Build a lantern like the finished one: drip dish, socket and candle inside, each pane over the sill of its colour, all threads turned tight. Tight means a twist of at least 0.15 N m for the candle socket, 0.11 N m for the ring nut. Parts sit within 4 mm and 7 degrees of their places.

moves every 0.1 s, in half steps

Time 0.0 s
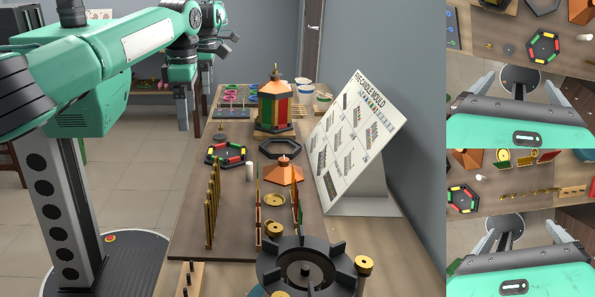C527 R476578442500600500494500400110e424536366 L486589533499600501494501400110e491543625

R498498501 L498498501
R498494501 L498494501
R498486501e504486501 L498486501e500488500
R497472503e504472501 L498474501e500476500
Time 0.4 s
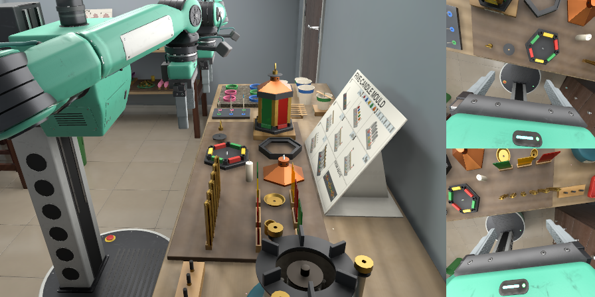C527 R476575442500600501494500400110e424535366 L486586533499600501494501400110e491542625

R497460503e504462501 L497462503e500464500
R498452501e504456501 L497452503e500458500
R498444501e503452503 L498442501e500452500
R498448501e503454503 L498448501e500456500
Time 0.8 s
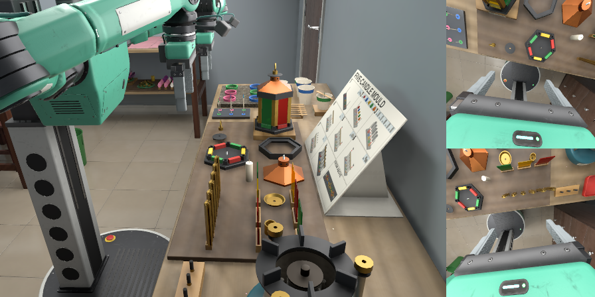C527 R476565442500600501494501400110e424525366 L486576533499600501494501400110e491532625

R500454502e504456501 L500456502e500460500
R500454502e504456501 L500456502e500460500
R497458503e504458501 L498458501e500460500
R497460503e504460501 L498460501e500462500
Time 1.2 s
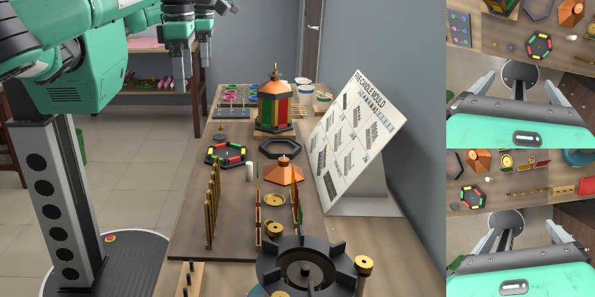C527 R476556443500600501494500400110e424516367 L486567533499600501494501400110e491523625

R498460501e504460501 L498460501e500462500
R498456501e504458501 L498456501e500460500
R498454501e502456500 L497456503e500460500
R498454501e504456501 L497456503e500460500
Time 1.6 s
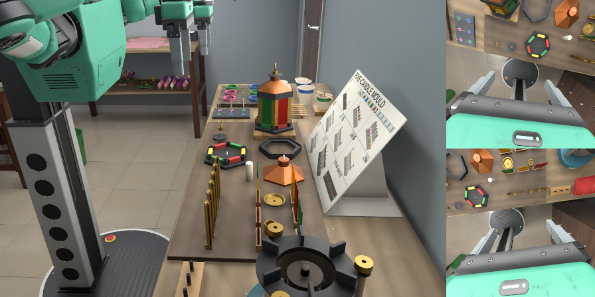C527 R476546442500600501494501400110e424507366 L486557533499600501494501400110e491514625

R498454501e504456501 L498456501e500458500
R497460503e504456501 L498460501e500460500
R497470503e502460500 L498470501e501466502
R498482501e502474500 L497482503e500478502
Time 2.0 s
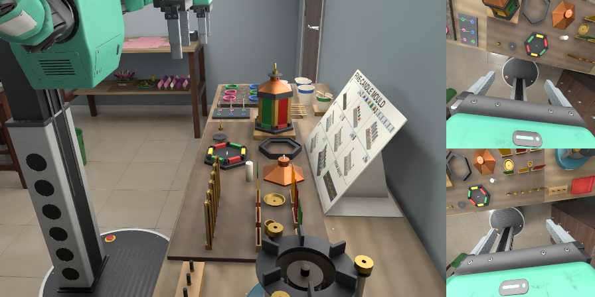C527 R476539442500600500494500400110e424498366 L486550533499600501494501400110e491505625

Re504492501 Le500494500
hold
hold
hold
R497496503
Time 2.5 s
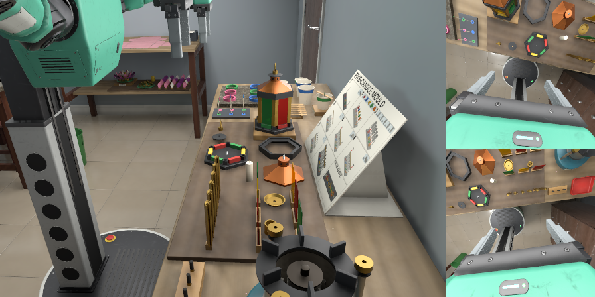C527 R476539442500600500494500400110e424497366 L486550533499600501494501400110e491504625

B500498500
B499492500
B498482499
B497471499
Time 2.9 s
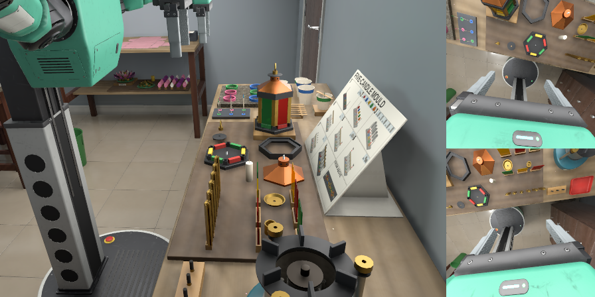C527 R476539440500600500494500400110e424497363 L486550531499600500494500400110e491504622

B496461498
B494453498
B494446497
B493441497
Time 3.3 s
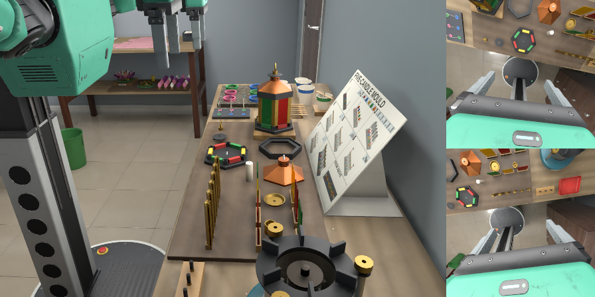C527 R471539419500600500493500400110e419497343 L482550510499600501494501400110e488504601

B493436497
B493434498
B493433497
B492433497
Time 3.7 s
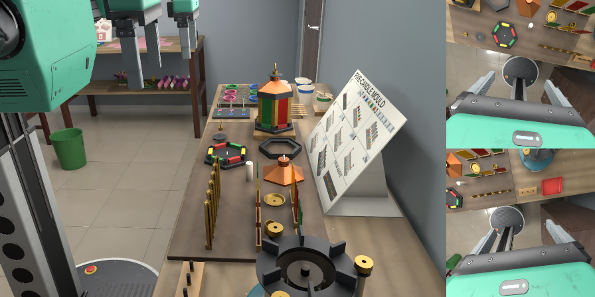C527 R466539390500600500493500400110e413497314 L477550481499600501493501400110e484504572

L498498500 B493436497
B493438497
B494445497
B494451498
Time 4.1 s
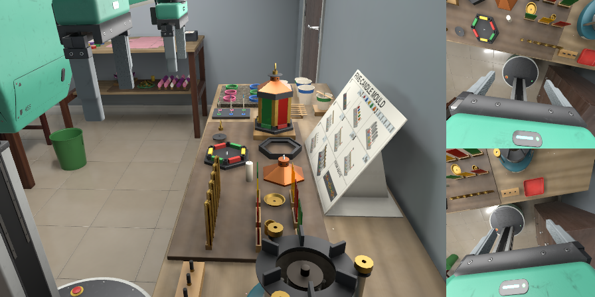C527 R460539362500600501492501400110e406497288 L472550453499600501492501400110e480504545

B495459498
B496468498
B498479499
B499489500
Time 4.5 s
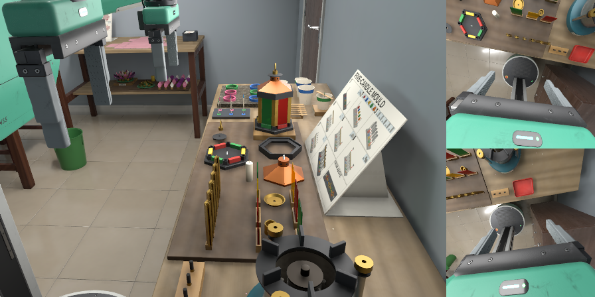C527 R456539347500600501491501400110e403497273 L469550438499600501491501400110e477504531

hold
hold
hold
hold
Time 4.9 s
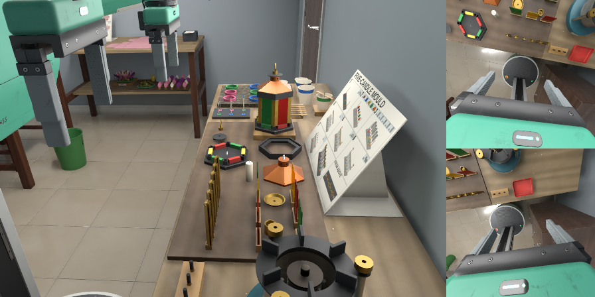C527 R456539348500600500491500400110e403497273 L469550439499600500492500400110e477504530

hold
hold
hold
hold
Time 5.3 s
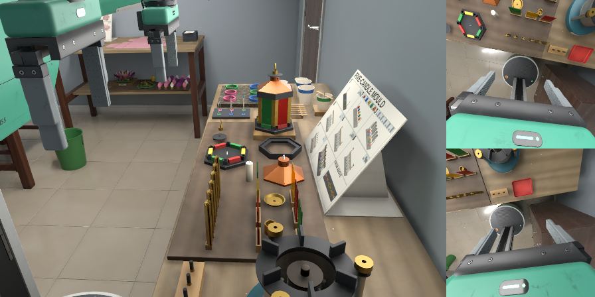C527 R456539347500600501491501400110e402497272 L469550437499600501491501400110e477504529

L503502505
L511508505500500500464
L533524506500500498500
L557542510499500496500
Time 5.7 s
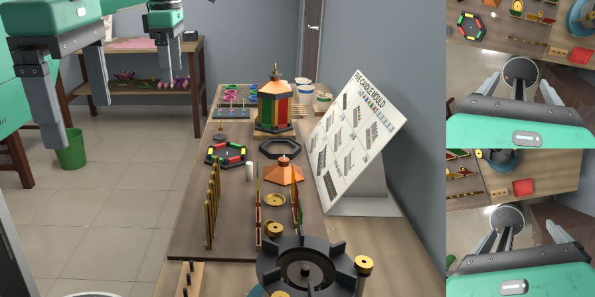C527 R456539347500600501491501400110e402497272 L473552438500600501491501400078e477506530

L582562517499500496500
L602578522500500494500
L612590522498502493500e497546514
L614594521498502491500
